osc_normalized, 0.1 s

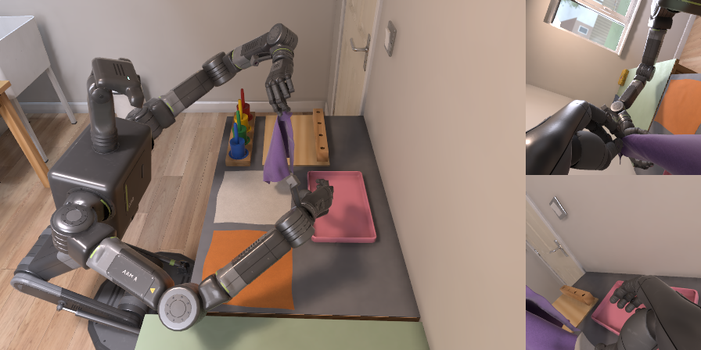R 629 28 171, -37 83 -42, 91 41 0, 60, tips 15 9 124, 21 85 126, 4 85 126, -12 85 122, -26 83 111. L 553 168 333, 37 -46 -81, 34 88 -34, 0, tips 19 -49 121, 26 -58 126, 5 -45 121, -10 -43 56, -22 -41 51. Base. Camera 633 -726 891, -12 73 -67, 99 14 -4

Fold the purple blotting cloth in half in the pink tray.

[0.000, 0.000, 0.000, 0.000, 0.000, 0.000, -0.26, 0.000, 0.000, 0.000, 0.000, 0.000, 0.000, 0.000, 0.000, 0.000, 0.000, 0.000, 0.000, 0.000, 0.000, 0.000, 0.000, 0.000, 0.000, 0.000, 0.000, 0.000, 1.00, 0.000, 0.000, 0.000, 0.000, 0.000, 0.000, 0.000, 0.000, 0.000, 0.000, 0.000, 0.000, 0.000, 0.000, 0.000, 0.000, 0.000, 0.000]
